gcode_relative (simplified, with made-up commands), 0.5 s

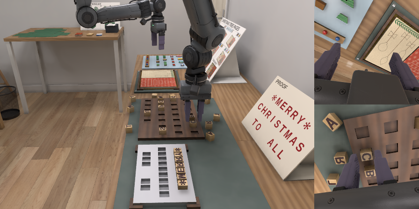R 264 -414 55, 0 0 -100, -94 35 0, 30. L 395 242 148, 0 0 -100, 0 -100 0, 94. Base. Camera -122 -1081 465, 32 84 -43, 93 -36 -1

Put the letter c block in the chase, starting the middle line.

T1 G91 G1 X-0.2 Y0.2 Z-17.1 A-0.2 B-0.4 C0.5 S12.1
